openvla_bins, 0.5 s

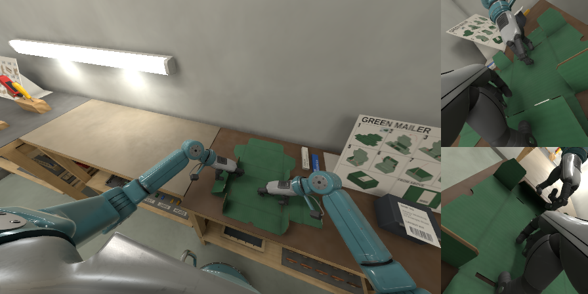R 205 213 598, -1 68 74, -91 -32 28, 36, tips 15 12 112, 15 82 114, 6 43 74. L 43 134 633, 20 67 72, -98 15 14, 32, tips 20 -14 108, 16 -78 108, 6 -44 74. Base. Head 19 47. Camera 587, 0 -69 -73

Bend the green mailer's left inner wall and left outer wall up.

128 128 128 128 128 128 108 128 128 128 128 129 128 128 128 128 134 143 141 128 134 123 77 126 127 127 128 128 128 128 128 128 128 128 128 128 128
